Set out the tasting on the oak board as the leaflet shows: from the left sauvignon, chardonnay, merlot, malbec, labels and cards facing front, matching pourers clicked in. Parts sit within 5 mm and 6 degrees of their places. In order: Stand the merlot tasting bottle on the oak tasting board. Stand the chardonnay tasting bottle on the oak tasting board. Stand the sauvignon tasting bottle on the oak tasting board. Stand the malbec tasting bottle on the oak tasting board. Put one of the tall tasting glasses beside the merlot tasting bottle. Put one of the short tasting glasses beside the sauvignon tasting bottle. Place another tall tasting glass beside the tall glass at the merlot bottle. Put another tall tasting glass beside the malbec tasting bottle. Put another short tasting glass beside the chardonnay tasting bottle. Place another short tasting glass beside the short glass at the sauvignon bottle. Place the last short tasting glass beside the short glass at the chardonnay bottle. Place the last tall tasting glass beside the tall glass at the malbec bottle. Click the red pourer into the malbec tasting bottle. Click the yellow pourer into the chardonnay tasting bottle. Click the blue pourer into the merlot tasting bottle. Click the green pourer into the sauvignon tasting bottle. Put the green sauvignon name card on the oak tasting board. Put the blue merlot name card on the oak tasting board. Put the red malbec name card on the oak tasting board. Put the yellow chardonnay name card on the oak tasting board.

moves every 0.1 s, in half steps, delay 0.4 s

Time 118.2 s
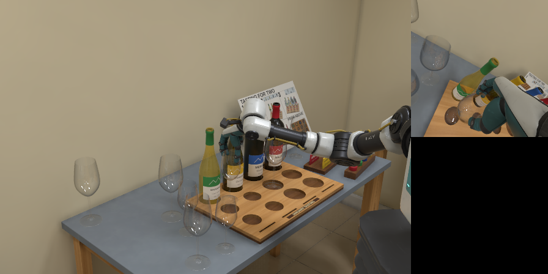C523 R524685651500600500449500586054t515512625i524581625m507581625r490542556l478542551e613660612

R500524498
R502520498
R502516498
R502510498
hold
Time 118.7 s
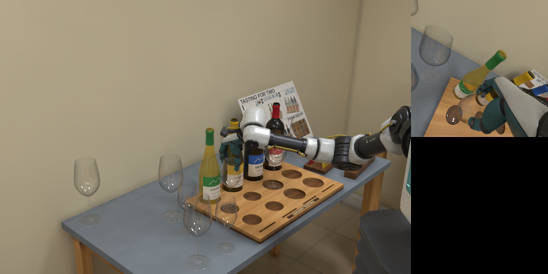C523 R524693652500600500449500586054t515512625i524581625m507581625r490542556l478542551e614663610

hold
R500496498
hold
hold
hold
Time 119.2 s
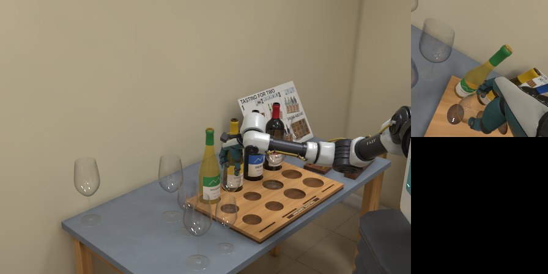C523 R525697652500600500449500586054t515512625i524581625m507581625r490542556l478542551e615665609

hold
hold
hold
R500498498
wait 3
Rt501516498i498492499m500493499
Rt500499500i500499500m500499500
Rt500498500i500502500m500502500
